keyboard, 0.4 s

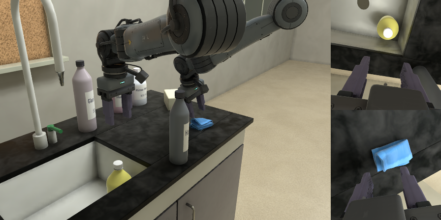R 121 417 992, 23 96 18, 74 -29 60, 49. L -135 324 725, 0 100 0, 64 0 77, 55. Base. Camera 503, 0 39 92, 100 0 0

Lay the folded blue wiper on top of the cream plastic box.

R> d10 r10 w4 k9 j12
